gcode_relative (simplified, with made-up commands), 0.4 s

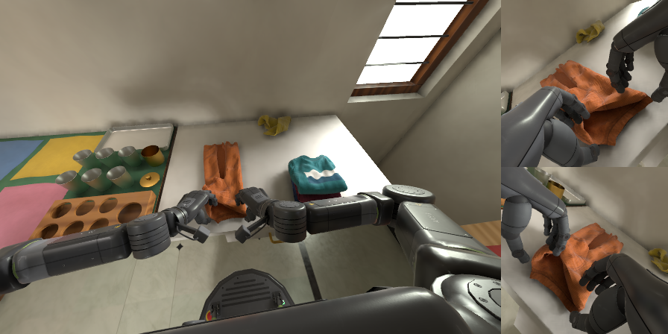R 332 -24 868, 12 24 -96, 93 31 19, 40, tips 15 19 124, 21 74 125, 4 74 125, -13 75 122, -28 77 109. L 343 83 868, 12 -24 -96, -93 31 -19, 40, tips 15 -19 124, 21 -74 126, 4 -74 125, -13 -75 121, -27 -77 109. Base. Head -8 48. Camera 87 -10 1383, 63 -9 -77, -14 -99 1

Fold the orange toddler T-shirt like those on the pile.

T1 G91 G1 X-0.6 Y-0.2 Z-15.7 A-0.1 B0.2 C-1.3 S39.8
T2 G91 G1 X-0.2 Y0.9 Z-15.3 A0.0 B0.1 C1.7 S40.4
